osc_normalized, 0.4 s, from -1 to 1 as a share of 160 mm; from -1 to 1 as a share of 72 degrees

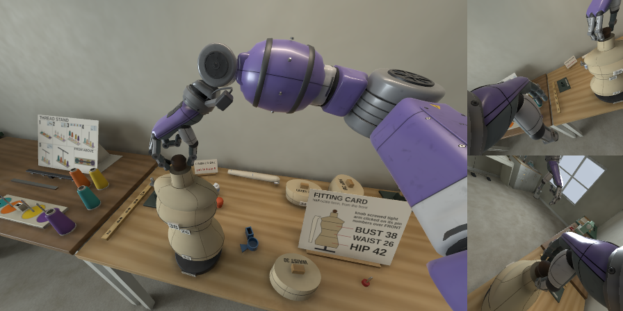R 480 -32 410, 1 2 -100, 22 98 2, 37, tips 15 21 124, 24 72 125, 6 73 125, -10 40 66. L 431 303 442, 0 0 -100, -94 34 0, 66, tips 15 -6 125, 24 -87 125, 6 -88 125, -10 -40 66. Base. Camera 144 -34 645, 76 -31 -57, -38 -93 0

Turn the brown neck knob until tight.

[0.001, -0.003, 0.001, 0.001, 0.003, 0.413, 0.24, 0.000, 0.000, 0.000, 0.000, 0.000, 0.000, 0.000, 0.000, 0.000, 0.000, 0.000, 0.000, 0.000, 0.000, 0.000, 0.000, 0.000, 0.000, -0.39, 0.000, 0.000, 0.000, 0.000, 0.000, 0.000, 0.000, 0.000, 0.000, 0.000, 0.000, 0.000, 0.000, 0.000, 0.000]
